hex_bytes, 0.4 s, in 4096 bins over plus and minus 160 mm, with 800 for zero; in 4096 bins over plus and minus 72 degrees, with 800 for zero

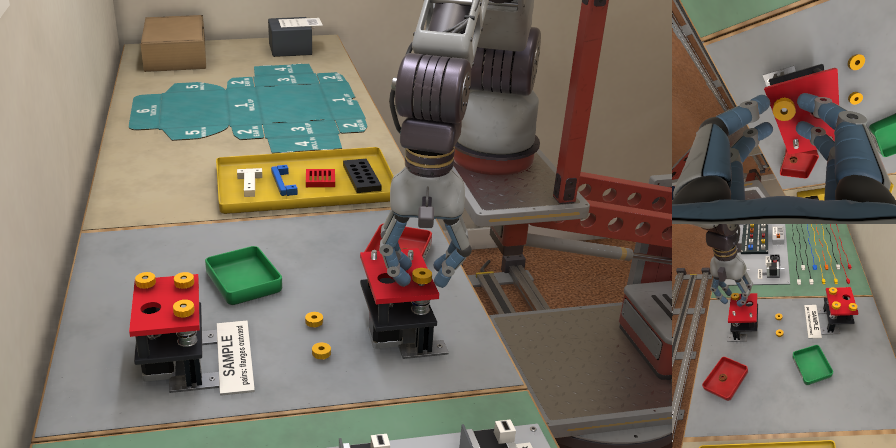R 114 583 902, 0 100 1, -100 0 10, 30, tips 18 -23 146, 18 23 147, -18 22 146, -18 -22 146. Camera 1502, 0 50 87, 100 0 0

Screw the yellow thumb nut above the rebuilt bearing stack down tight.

8568167FF7FF7FF275D9D80083F7FF8007B27F48007C57FF80082E7FF
